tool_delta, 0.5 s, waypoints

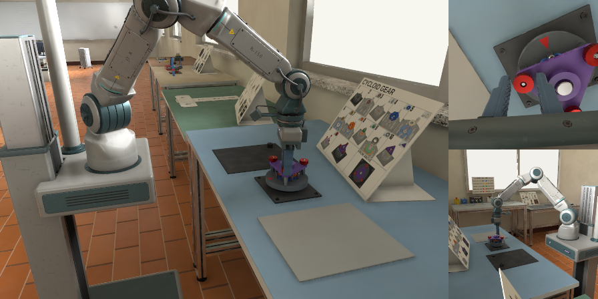R 164 356 787, 0 100 0, 5 0 100, 32. Base. Camera 441, 0 36 93, 100 1 0

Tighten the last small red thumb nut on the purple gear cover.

R500500500500500502468 B500500500
